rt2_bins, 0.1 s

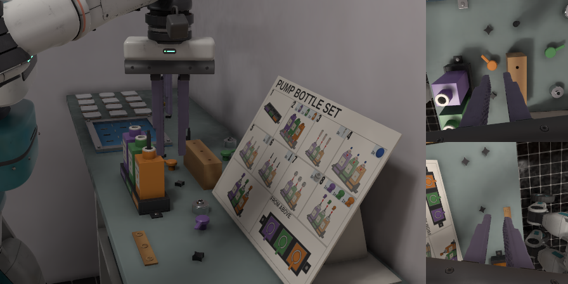R 390 -320 229, 0 0 -100, -99 14 0, 21. L 452 147 158, 0 0 -100, 98 22 0, 23. Base. Camera 307 -1092 509, 18 93 -33, 98 -18 2

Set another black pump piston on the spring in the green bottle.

0 128 128 128 128 128 128 213 134 143 120 128 128 128 210 128 128 128
